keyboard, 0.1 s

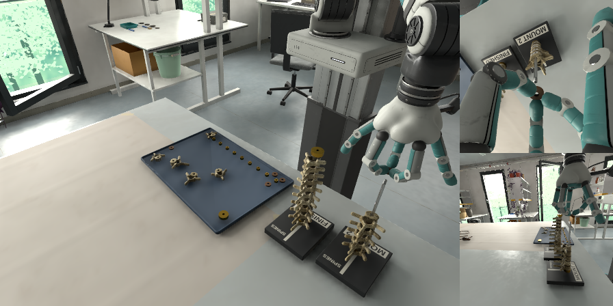R 293 360 432, 0 100 0, -57 0 -82, 13, tips 0 -14 132, 97 -31 142, 9 12 132, -9 12 132, -90 -29 145. Base. Camera 626, -1 59 81, 100 2 0

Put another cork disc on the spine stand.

> f5 w1 x13
